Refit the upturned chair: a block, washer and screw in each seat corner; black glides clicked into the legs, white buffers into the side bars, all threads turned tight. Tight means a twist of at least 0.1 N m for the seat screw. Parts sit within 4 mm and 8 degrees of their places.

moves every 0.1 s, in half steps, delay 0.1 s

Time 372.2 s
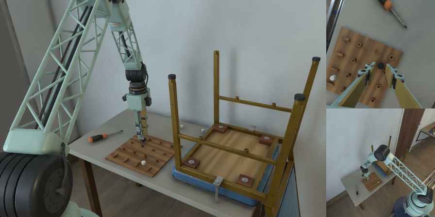C526 R460680557500600500532500595038e447498492

R500524500
R500514500
hold
hold
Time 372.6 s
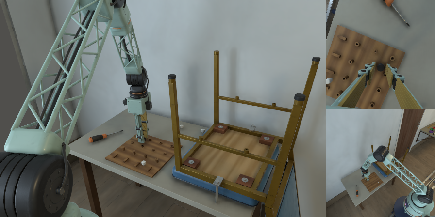C526 R460686557500600500532500595038e448502494

R500500500
hold
R500500500500500500462
hold
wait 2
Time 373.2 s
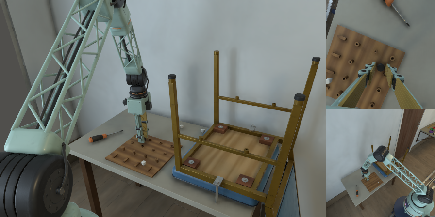C526 R460686557500600500532500595032e448502494

hold
hold
hold
hold
R500484500
